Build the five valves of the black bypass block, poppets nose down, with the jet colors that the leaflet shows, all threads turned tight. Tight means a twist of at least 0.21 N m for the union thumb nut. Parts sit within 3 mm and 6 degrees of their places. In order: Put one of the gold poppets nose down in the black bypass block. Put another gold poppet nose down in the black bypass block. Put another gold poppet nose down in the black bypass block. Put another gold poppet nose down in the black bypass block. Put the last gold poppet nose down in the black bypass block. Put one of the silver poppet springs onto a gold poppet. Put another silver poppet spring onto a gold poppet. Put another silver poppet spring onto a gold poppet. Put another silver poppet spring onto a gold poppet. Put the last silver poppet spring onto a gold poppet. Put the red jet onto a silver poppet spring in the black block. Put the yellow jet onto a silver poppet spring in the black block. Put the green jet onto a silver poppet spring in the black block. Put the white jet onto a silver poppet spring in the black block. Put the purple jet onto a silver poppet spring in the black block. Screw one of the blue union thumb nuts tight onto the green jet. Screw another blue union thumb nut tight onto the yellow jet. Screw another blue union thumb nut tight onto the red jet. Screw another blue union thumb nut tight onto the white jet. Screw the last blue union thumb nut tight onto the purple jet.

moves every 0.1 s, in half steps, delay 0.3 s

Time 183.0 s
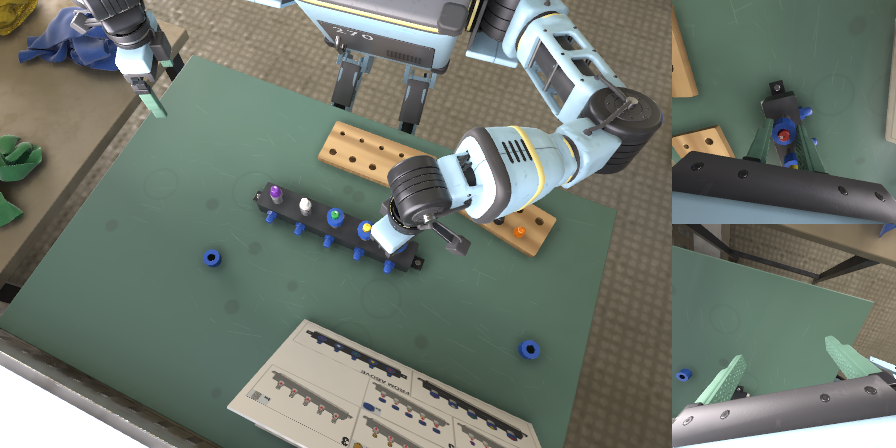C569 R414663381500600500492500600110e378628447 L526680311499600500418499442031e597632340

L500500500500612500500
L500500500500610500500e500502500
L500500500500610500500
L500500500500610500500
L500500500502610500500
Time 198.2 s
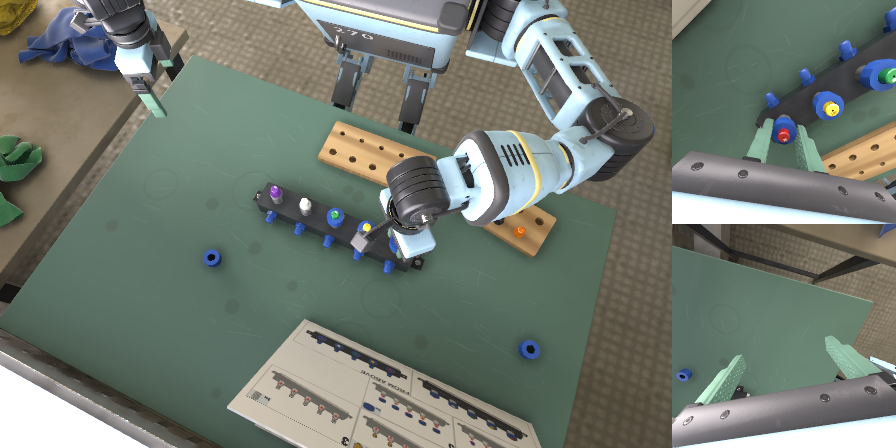C569 R414663381500600500492500600110e378629447 L526680311499600500463500593031e597636339

L500500500502606500500
L500500500502606500500
L500500500502606500500e500500500
L500500498500608500500
L500500498500606500500
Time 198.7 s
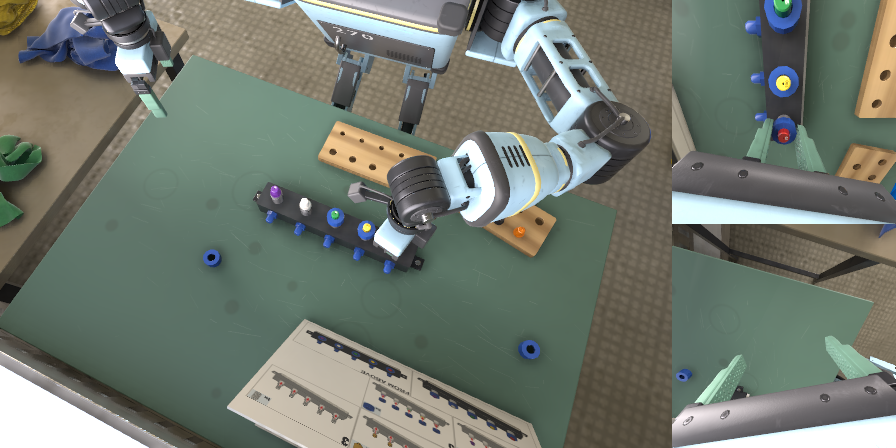C569 R414663381500600500492500600110e378629447 L526680311499600500566501576031e597638338

L500498498500606500500
L500498498500608500500e496504498
L498498498500608500500
L498498498500606500500e500502500
L498498498500600500500
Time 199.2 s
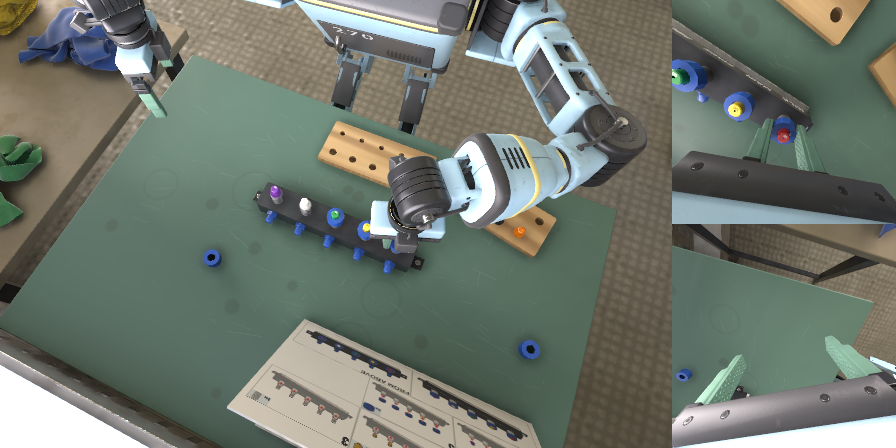C569 R414663381500600500492500600110e378629447 L526680311499600501600501496031e597640338

L498498500500566500500
L500500500500526500500
L500500500500506500500
hold
L500500500500502500510
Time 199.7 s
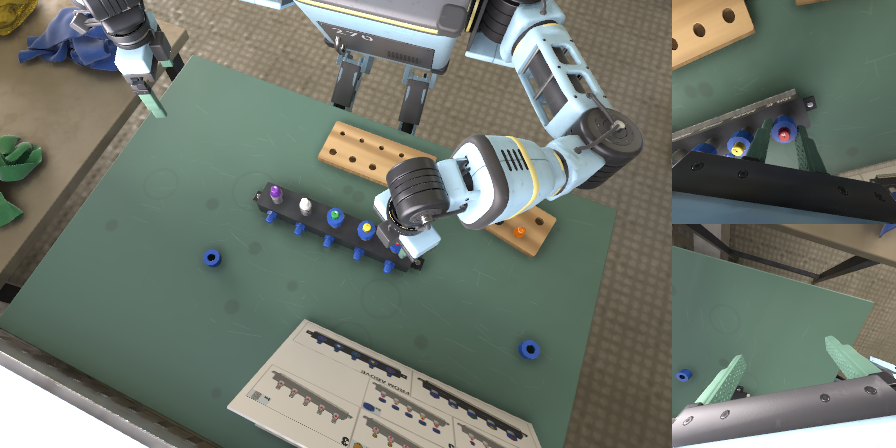C569 R414663381500600500492500600110e378629447 L526680311499600501555501416032e596641338

hold
hold
hold
L500496500
L502472500
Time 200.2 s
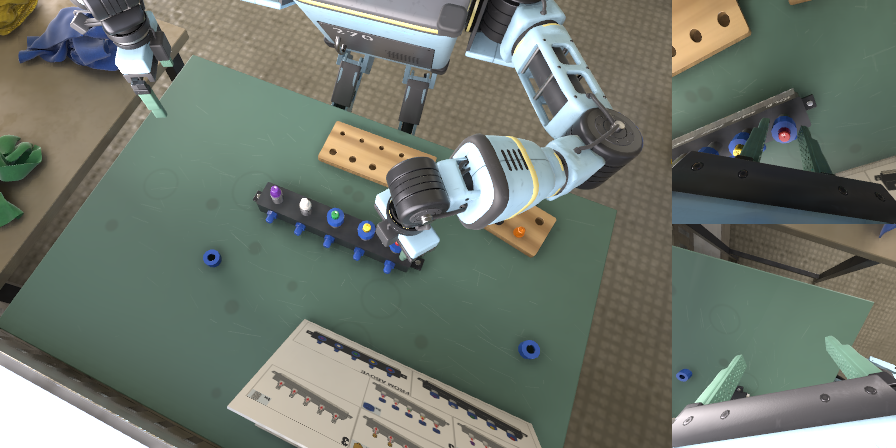C569 R414663381500600500492500600110e378629447 L526680311499600501552501415041e596641338

L504448498500496500505e496468502
L517444489500484500500
L536458473500472500500
L555474459500464500500
L564484452500464500500
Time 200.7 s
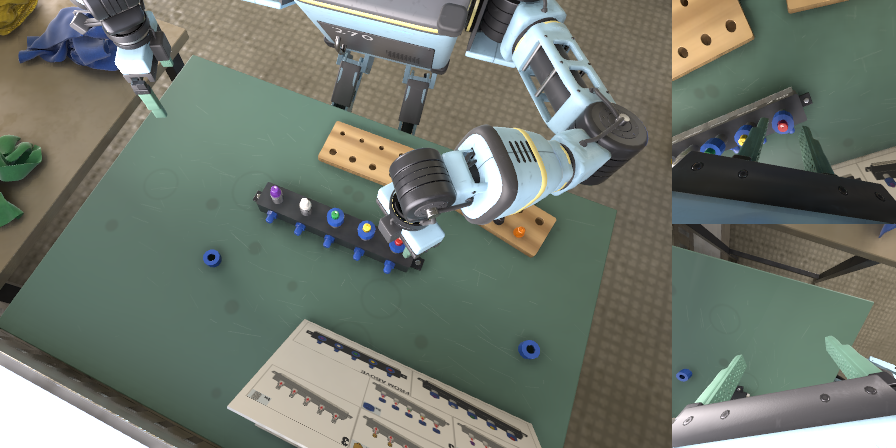C569 R414663381500600500492500600110e378629447 L526673310499600500554501416046e596638338

L570494448500464500500
L570498448500464498500e529498510
L570504448500464498500e525498508
L570506448500464500500e523498508
L568510448500464500500
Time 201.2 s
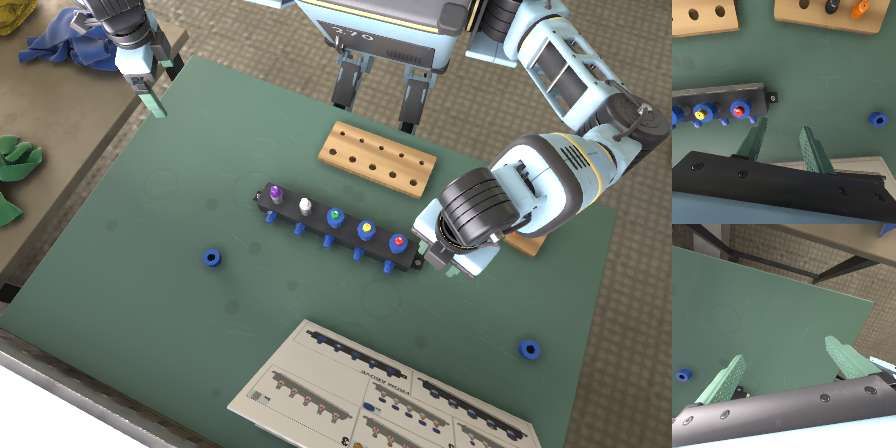C569 R414663381500600500492500600110e378629447 L540668300498600501576502435046e602635340

L570510448498464500500
L568512448498464500500
L568516448500464498500
L568520448500464498500
L566524450500464500500
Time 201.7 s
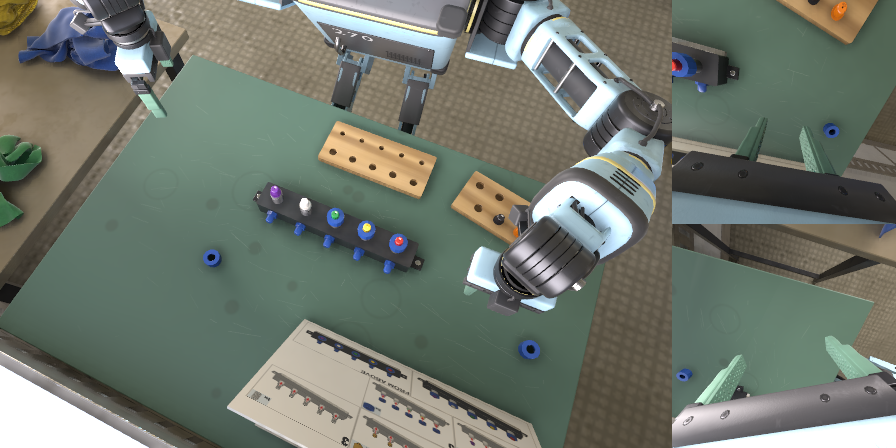C569 R414663381500600499492501600110e378630447 L559670286498600501594502465046e608636342

L564530452498464500500e494504497
L557536457498464500500
L541542468498464498500
L526546480500464498500
L511536489500466500500
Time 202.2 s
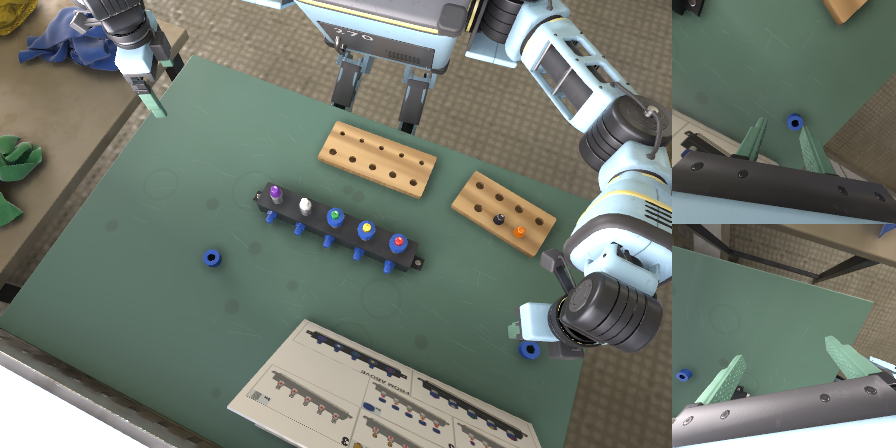C569 R414663381500600500492500600110e378629447 L579677271498600501600502502046e607638341

L504524496498468500500
L500512500498478500500
hold
hold
L498514500500498500500
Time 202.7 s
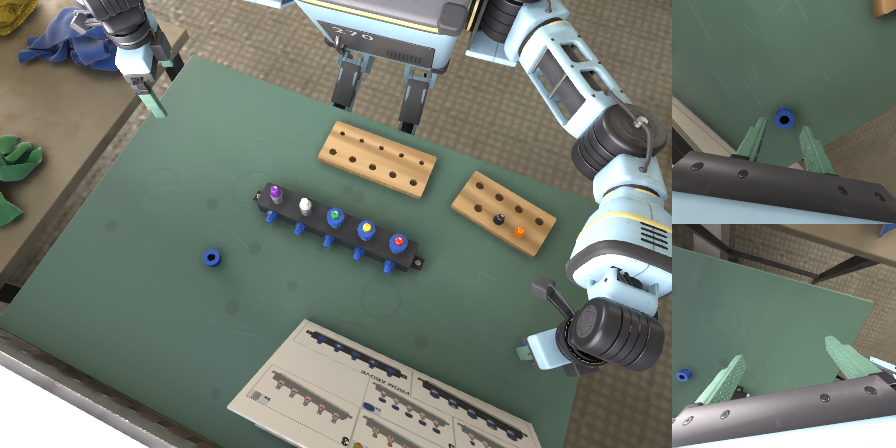C569 R414663381500600500492500600110e378629447 L584686267499600500595501533046e606642341

L498528502500494500500
L500534502500492498500
L500532500500492498500
L500524500
L500518500
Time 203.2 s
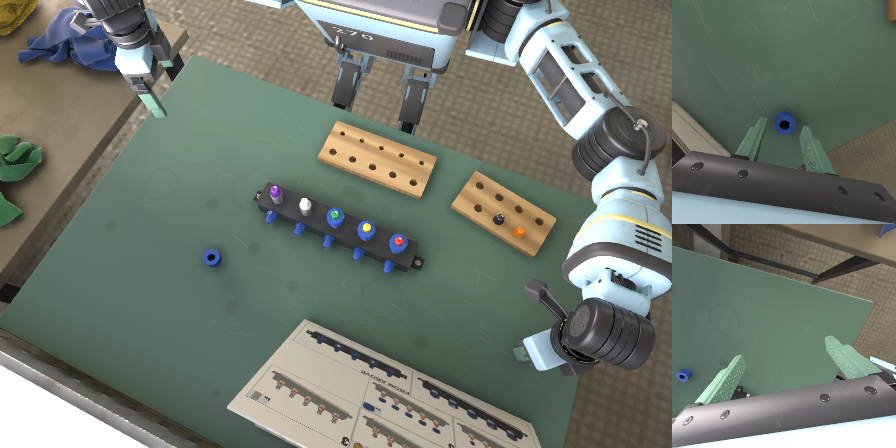C569 R414663381500600500492500600110e378629447 L584690268499600500593501537046e607644341

L500508500
hold
hold
L500500500500500502476
hold
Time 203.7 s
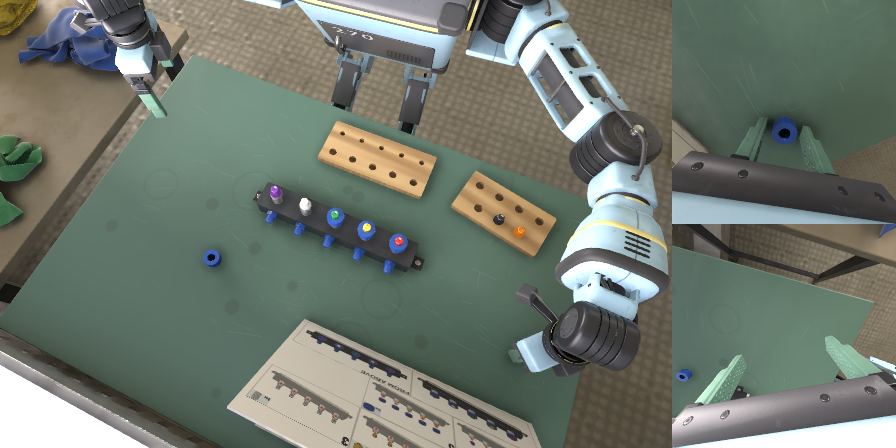C569 R414663381500600500492500600110e378629447 L584695268500600500592500540046e608646341

hold
hold
L500496500
L500482500
L496464502500498498500
L481448512500484498500e498470500
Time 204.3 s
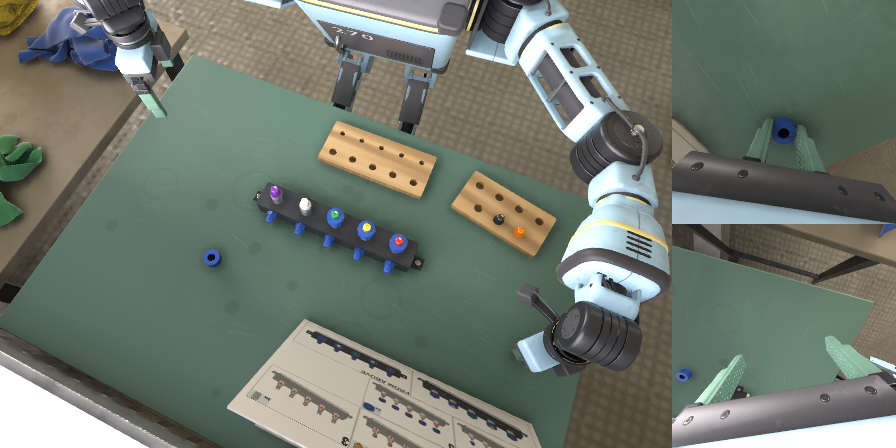C569 R414663381500600500492500600110e378629447 L584695268499600500592501540031e608647341

L462442523500470500500
L443448537500462500500
L430458546500462500500
L422466549500462500500
L420470549502462500500
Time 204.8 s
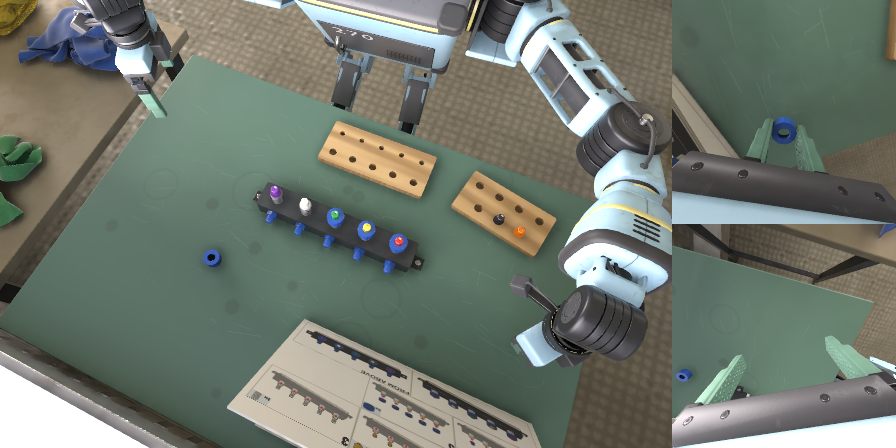C569 R414663381500600500492500600110e378629447 L578683271499600500585501553031e608641341

L418472549502462500500e481484494
L418474549500462500500e480484496
L416478553500460500500e473484494
L416480551500460500500
L416482551500460500500
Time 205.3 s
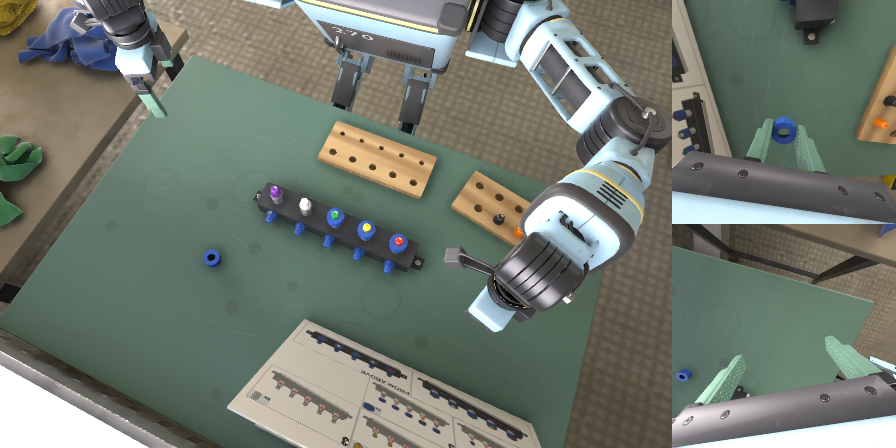C569 R414663381500600500492500600110e378629447 L559675283500600500564500577031e606638341

L416482551500462500500
L416484551500462500500
L416486551500462502500e453486494
L416488551500460502500e451484496
L418488551500462500500e444484497
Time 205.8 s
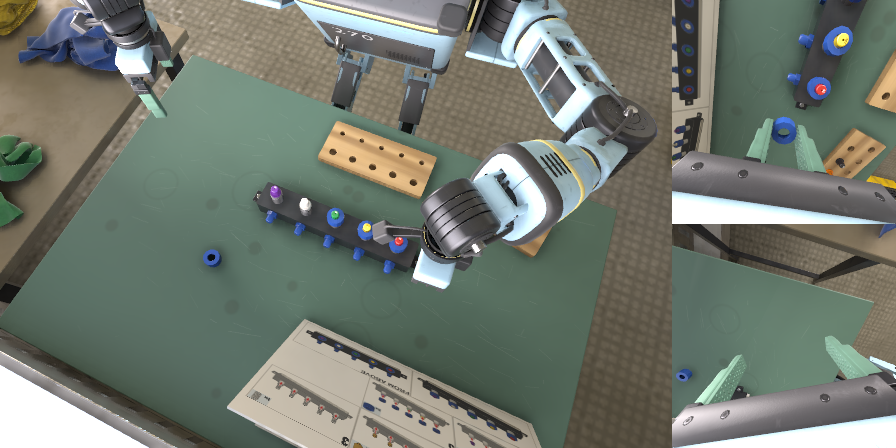C569 R414663381500600500492500600110e378629447 L534669298500600500529500596031e597635339

L416492551500462500500e440484499
L416492551500462500500
L414494553500460502500
L416494551500462502500
L416500551500462502500
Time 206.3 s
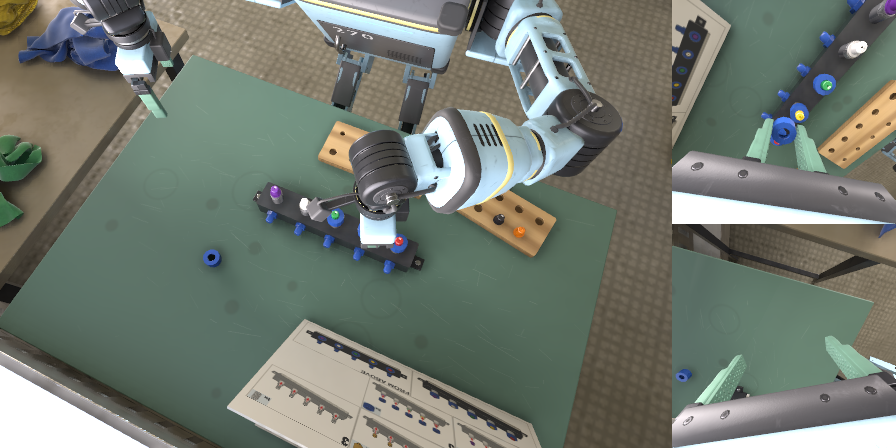C569 R414663381500600500492500600110e378629447 L511666312500600500493500600031e582631338

L418506549500462500500e433490514
L429516544500460500500
L445524533500460502500
L469528517500462502500
L490526505500466502500
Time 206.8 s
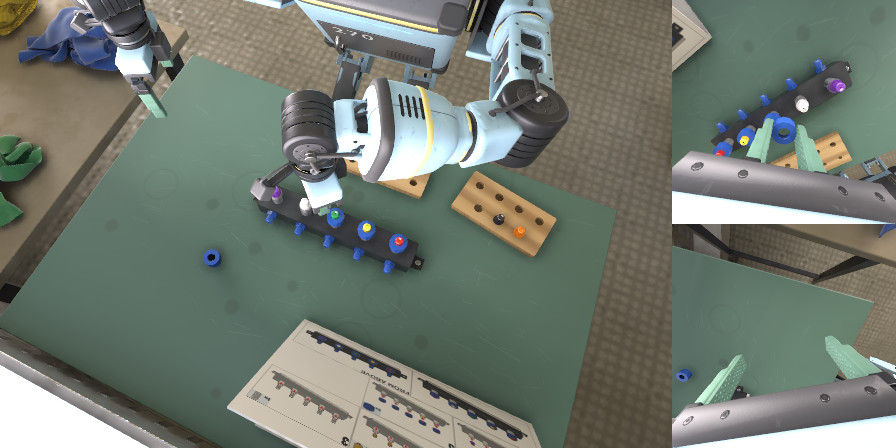C569 R414663381500600500492500600110e378629447 L488666326500600501458499591031e564628340

L500516500500478500500
L502506500
hold
hold
L500512500
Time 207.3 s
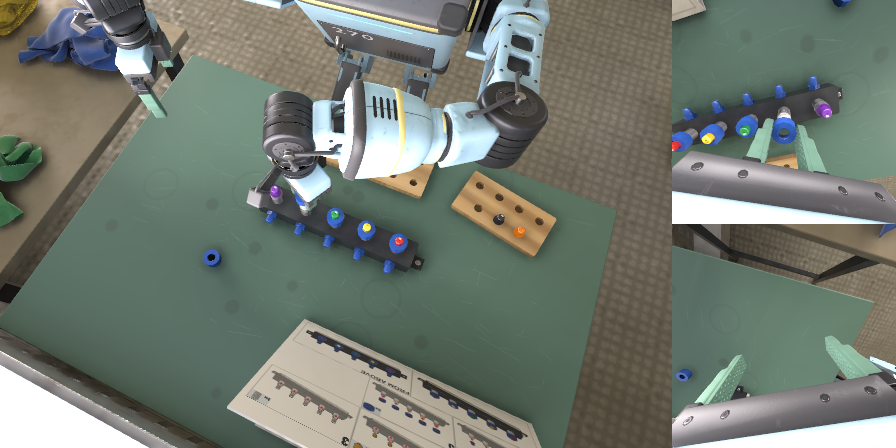C569 R414663381500600500492500600110e378629447 L483672329499600501434499575031e558630341

L498522500
L498526500
L500524500
L500522500
L500518500
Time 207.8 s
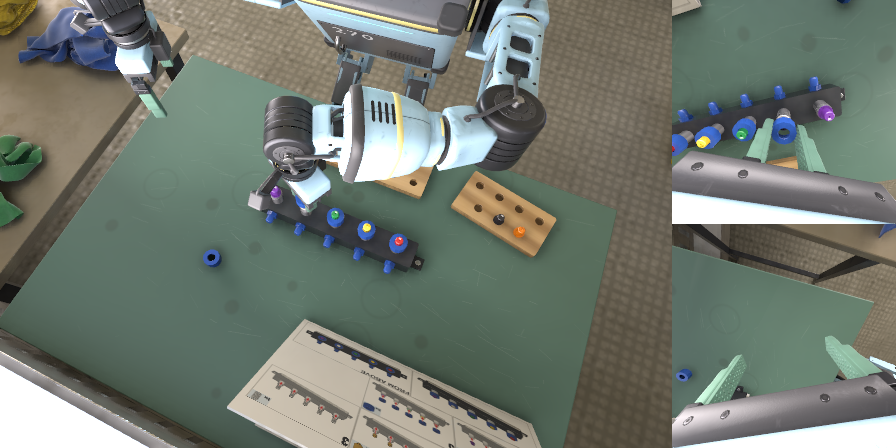C569 R414663381500600500492500600110e378629447 L483675329499600501434499575031e558632340

hold
L500516500502500500500
hold
hold
hold
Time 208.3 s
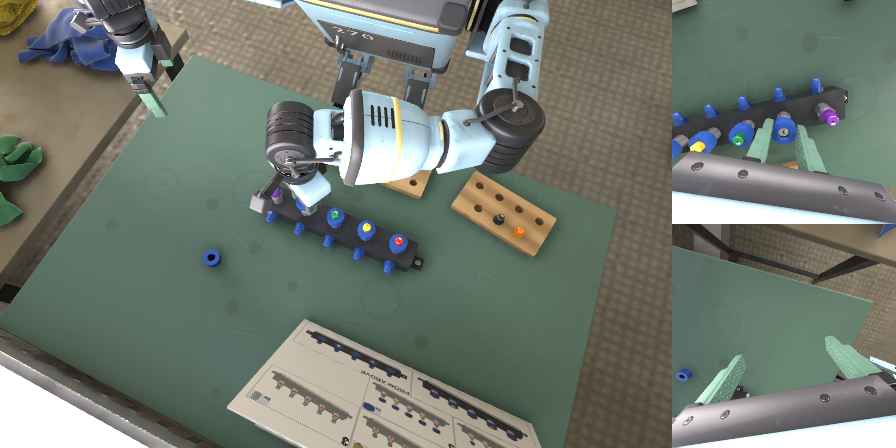C569 R415663382500600500492500600110e378629447 L483677329499600500434499575031e558634340

L500500502500544500500e498498500
L500500500500586500500
L500500500500604500500e500502498
L500500500500604500500
L500500500500602500500
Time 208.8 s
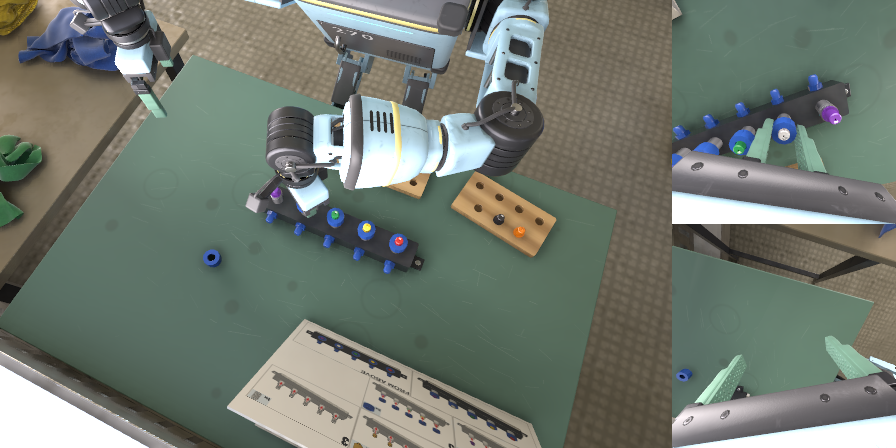C569 R414663381500600500492500600110e378629447 L483679329499600501452499588031e558635340

L500500500500602500500e502502500
L500500500500602500500
L500500500502602500500
L500500500502604500500
L500500500502604500500e502502500
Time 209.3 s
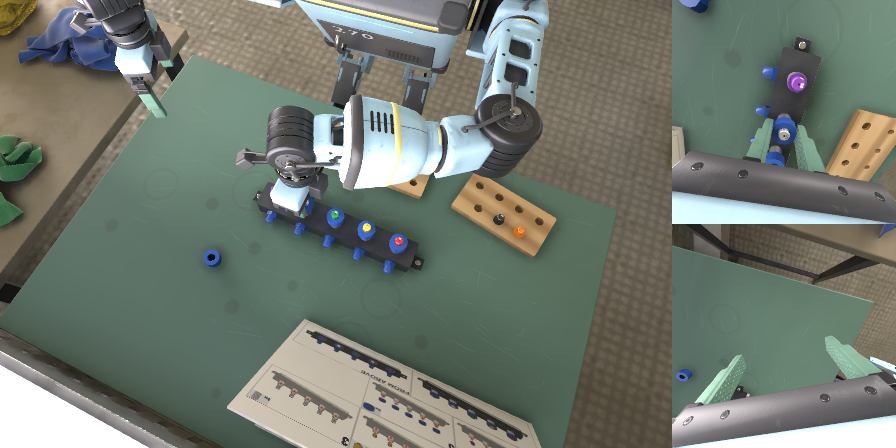C569 R414663381500600500492500600110e378629447 L483679329499600501544500590031e558636340

L500500500502604500500
L500500500502604500500
L500500500500604500500
L498500500500604500500e496502500
L498500500500604500500
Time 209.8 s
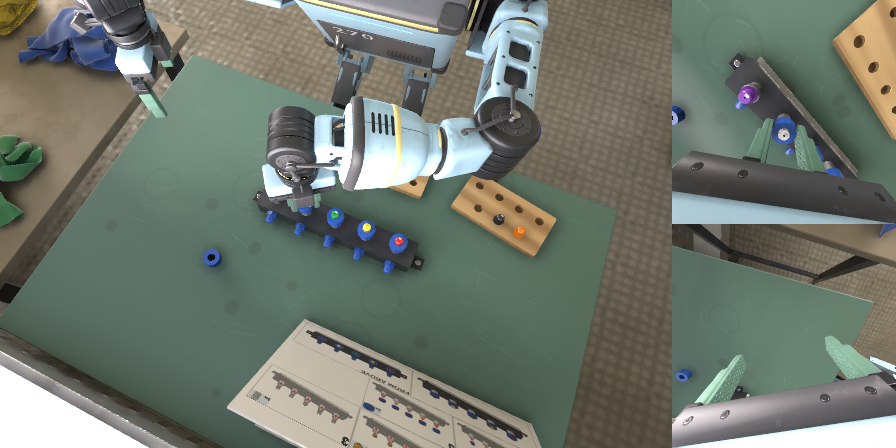C569 R414663381500600500492500600110e378629447 L483679329499600501599501514031e558637339

L498500500500602500500
L498500500500604500500e498500500
L498500500500600500500
L498500500500572500500
L498500500500542500511
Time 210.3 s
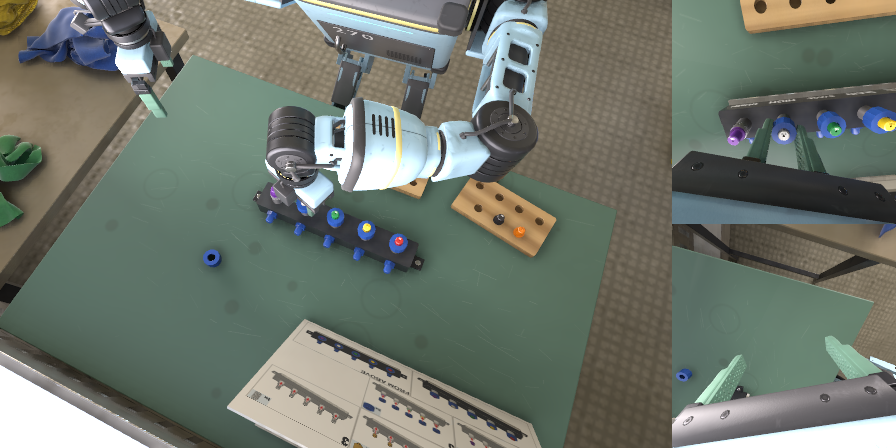C569 R415663381500600500492500600110e378629447 L483680329499600501575501434031e558639339

L498500500500520500500
hold
hold
L500500500500492500500
L500500500500454500500
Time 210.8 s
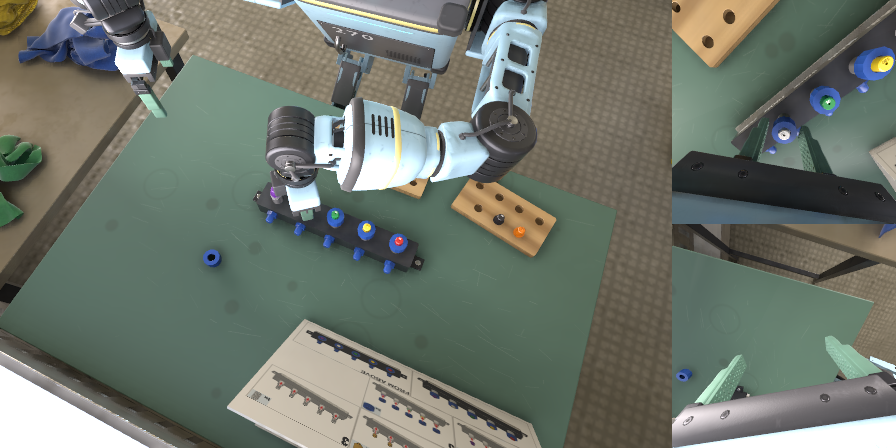C569 R414663381500600500492500600110e378629447 L483680329499600501527501404042e558640339

L500500500500412500500e500494500
L500500500500394500500
L502498500500390500500
L500498500500390500500e504490502
L500502500500390500500
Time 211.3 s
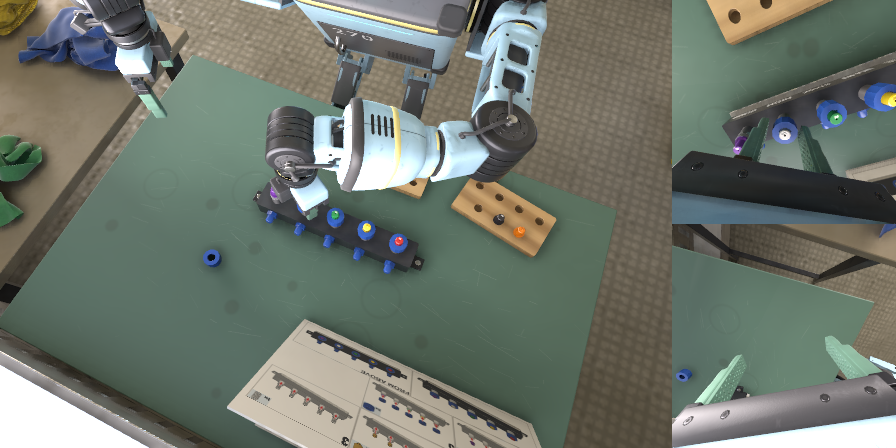C569 R414663381500600500492500600110e378629447 L483680329499600501565501424042e558639339

L500500500500390500500
L502504500500388500500e498498498
Re502500498 L500498500498390500500
L500500500500390500500
R500498500500500500500 L500496500500390500500
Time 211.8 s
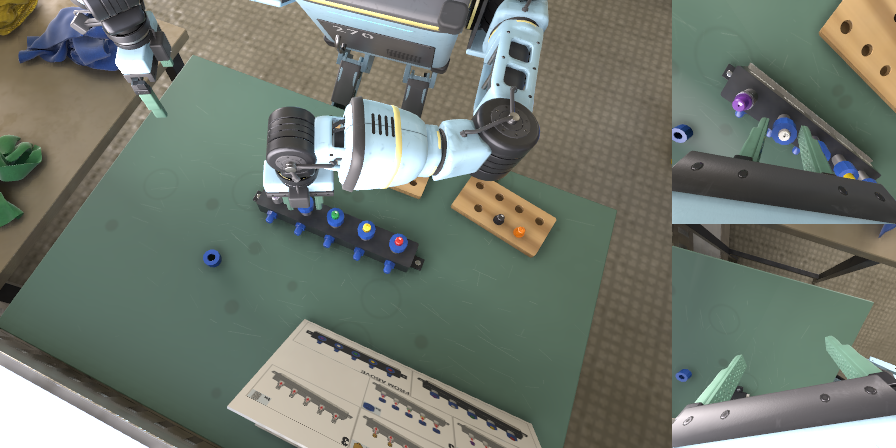C569 R414663381500600500492500600110e378629447 L483680329499600501600501506042e558638339

R500504500 L502506500502390498500
L500500500500390500500
L500500500500390500500e500490500
L500500500500390500500
L500498500500388500500
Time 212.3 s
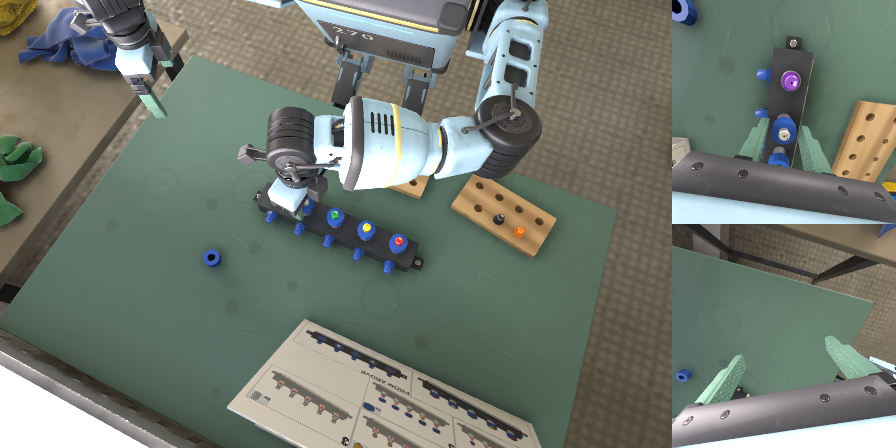C569 R414663381500600500492500600110e378629447 L483680329499600501537499593042e558636339

L500498500500390500500e500490502
L500500500500390500500
L500500500500390500500
L500502500500390500500e502490502
L500500500500390500500
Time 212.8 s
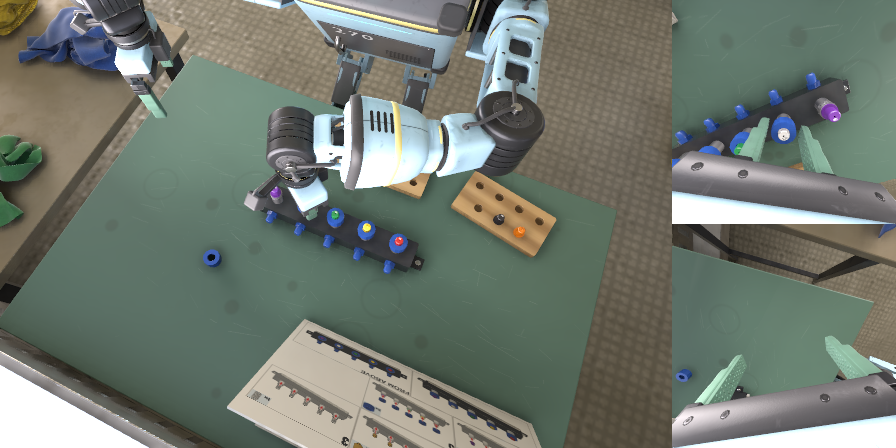C569 R414663381500600500492500600110e378629447 L483679329499600501448498585042e559634340

L500500500500390500500
L500500500500390500500
L502500500500390498500e500484504
L502500500500390498500
L500500500498388500500
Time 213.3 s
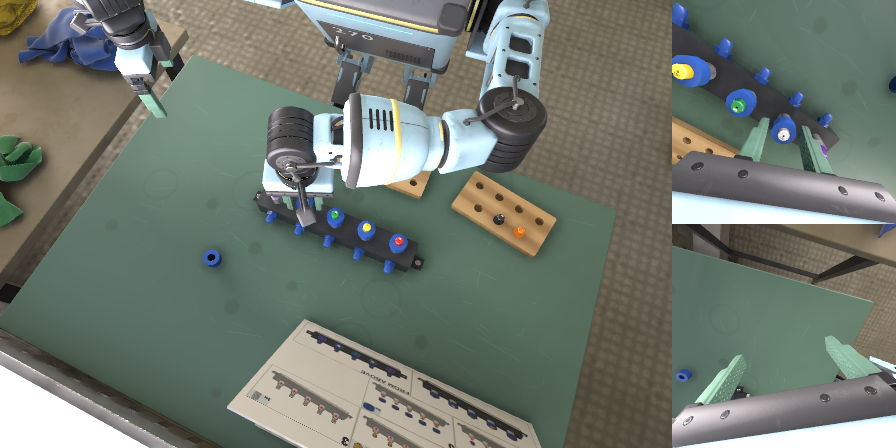C569 R414663381500600500492500600110e378629447 L483680329499600501401499490042e559632340

L500500500498390500500
L500500500500398500500e500490502
L500500500500436500500
hold
hold
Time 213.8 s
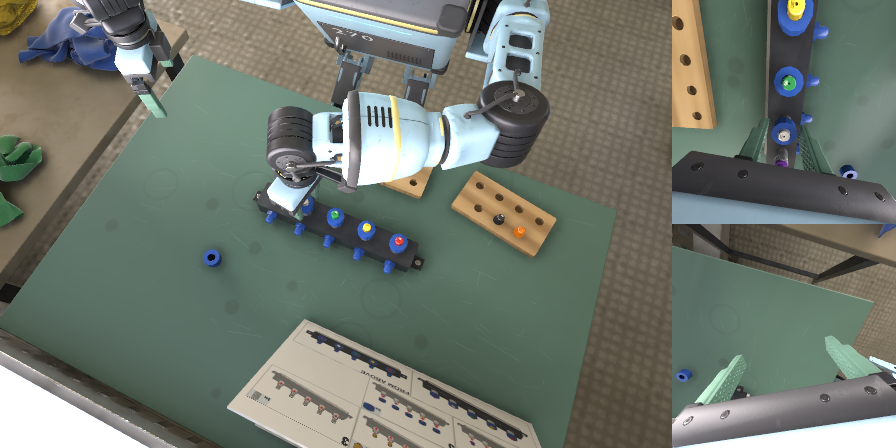C569 R414663381500600500492500600110e378629447 L483680329499600501457501410042e559630341

L500500500500500500480
hold
hold
hold
L500500500500508500500
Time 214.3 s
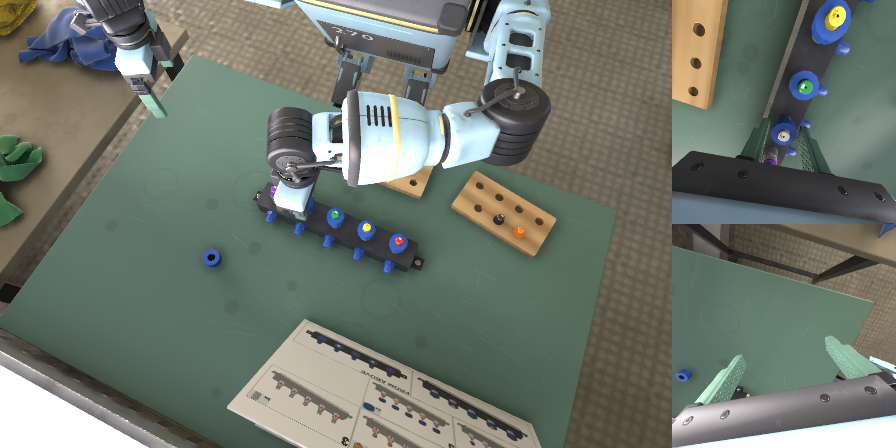C569 R414663381500600500492500600110e378629447 L483680329499600501475501403032e559629341

L500500500500546500500
L500500500500588500500e500508498
L498500500502606502500
L498500500502610500500e498510498
L500500500500610500500
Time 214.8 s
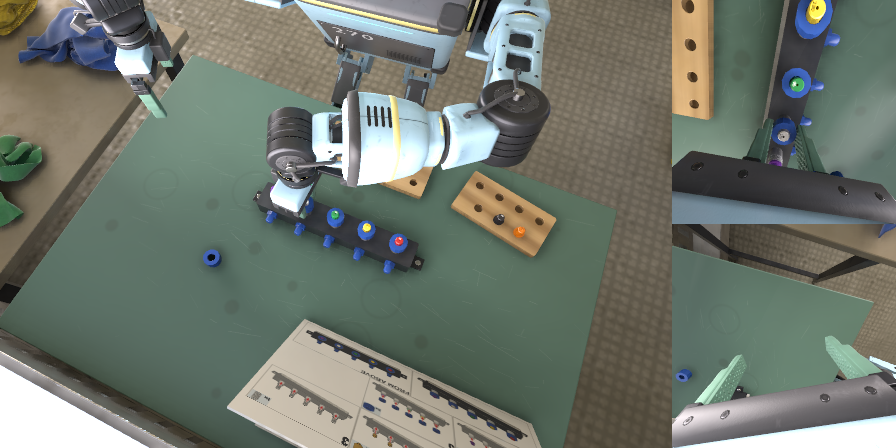C569 R414663381500600500492500600110e378629447 L483680329499600501454500411031e559629341

L500500502500610500500
L500498502502610500500e498510498
Re500506498 L500498502502610500500
L500498502502612500500e500504500
L500498502502612500500
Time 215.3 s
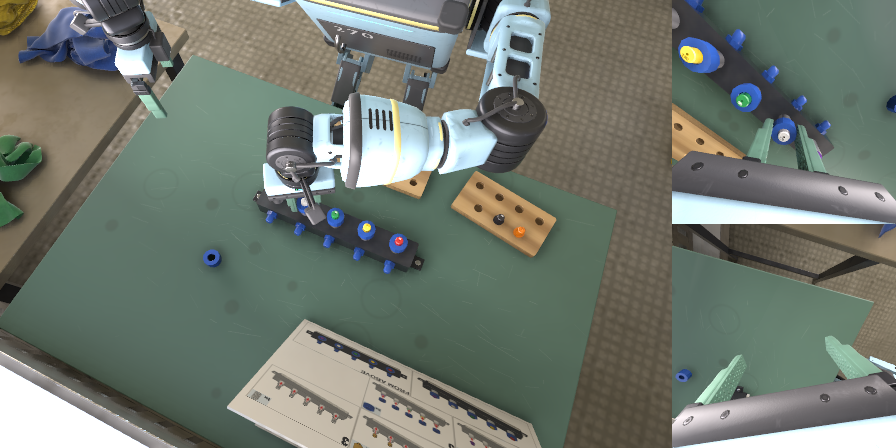C569 R414663381500600500492500600110e378628447 L483680329499600501400499493031e559632340

L500498502500610500500
L500498502500610500500e498508498
L500498502502610500500
L500498502502610500500e502502500
L500498500502610500500
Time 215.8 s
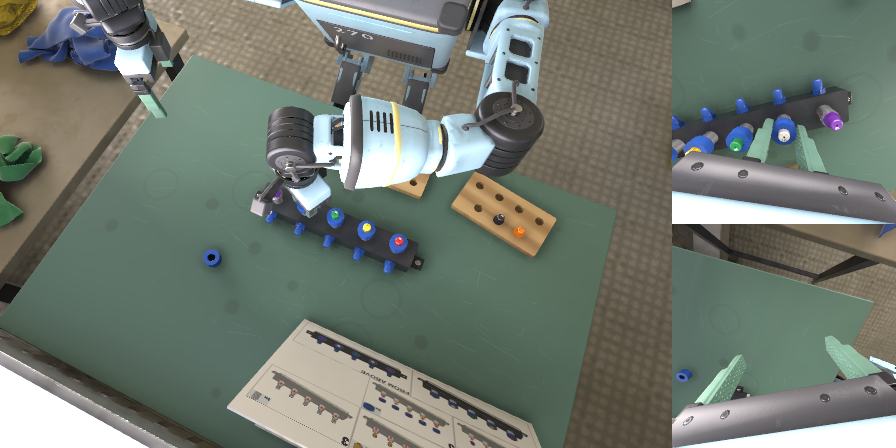C569 R414663381500600500492500600110e378629447 L483680329499600501443499582031e558635340

L500498500502610500500
L500498500502610500500e500504500
L500498500500610500500
L500498500500610500500
L500498500500610500500
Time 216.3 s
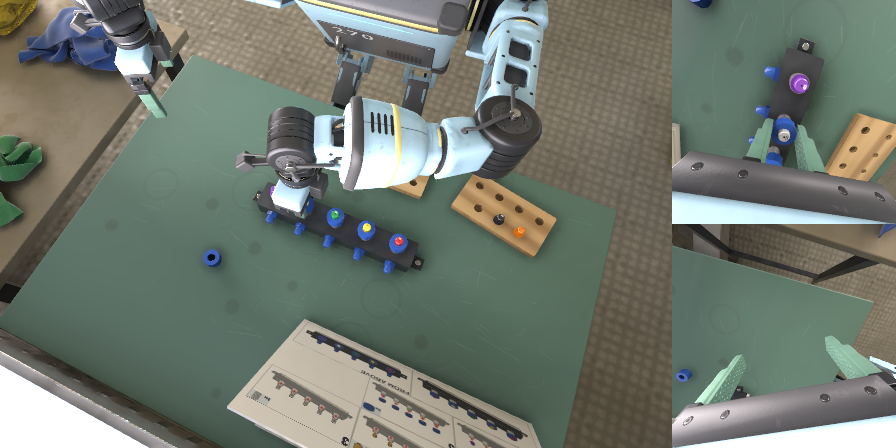C569 R414663381500600500492500600110e378629447 L483680329499600501541500591031e558637339

L500498500500610500500e500498500
L500498500500610500500
L500498500500610500500
L500498500500610500500
L498498500500610500500e496502500
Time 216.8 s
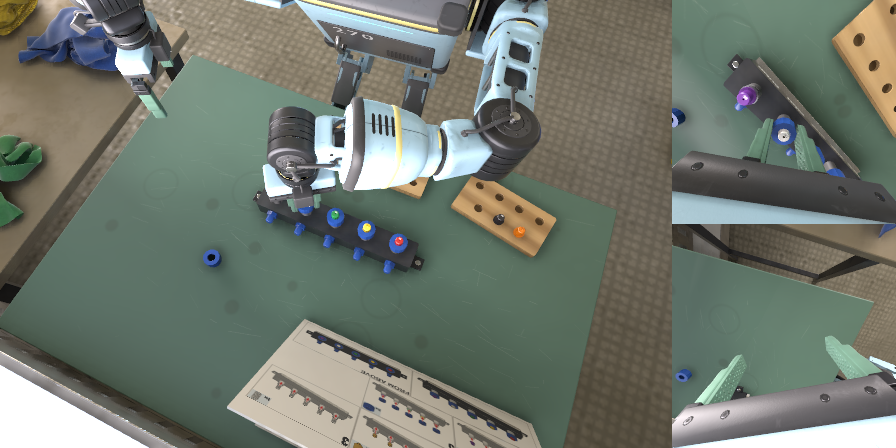C569 R414663381500600500492500600110e378629447 L483680329499600501599501512031e558638339

L498498500500610500500
L498498500500610500500
L498498500500602500500e496500500
L498498500500566500500
hold
